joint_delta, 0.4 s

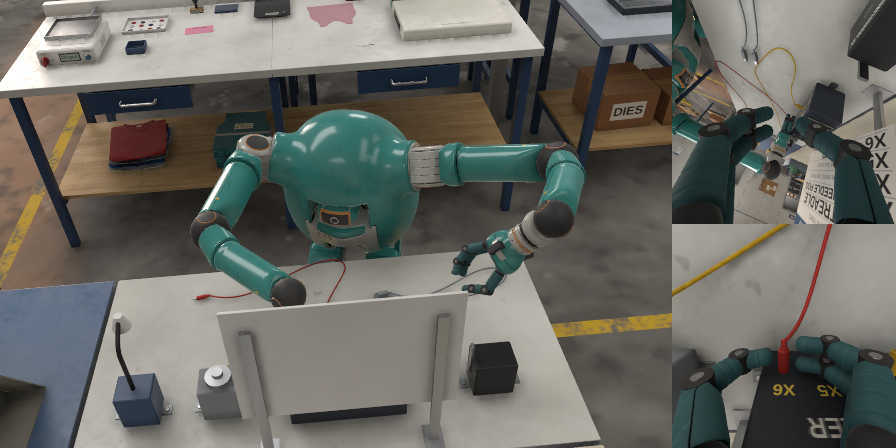R joints 118 33 -73 64 92 -93 -52, 599 -6 40, -1 1 -100, -34 94 1, 22, tips 0 -20 129, 12 19 131, -12 19 131. L joints 150 103 -107 87 -34 91 47, 476 338 247, 0 -64 -76, 87 38 -32, 24, tips 0 21 145, 12 -20 146, -12 -20 146. Torso joints 349. Base. Camera 1460 306 1207, -75 -18 -64, -19 98 -5

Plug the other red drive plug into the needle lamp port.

R510583536665536454611499t500500500i500500500m500501500 L500500500500500500500501t500500500i500500500m500500500
